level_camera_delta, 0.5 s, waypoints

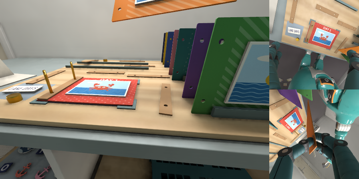R 125 -130 248, -77 49 -41, -8 -72 -69, 0, tips 0 -8 144, 12 5 146, -12 5 146. L -151 -116 244, 7 100 -1, 98 -7 20, 126, tips 0 82 141, 12 -81 143, -12 -81 143. Base. Head 13 25. Camera 898, 0 42 91, 100 0 0

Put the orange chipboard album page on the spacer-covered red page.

R437524509457503506500t500523486i500481489m500483491 L506489498499458492500t500500500i500500500m500500500 E501499
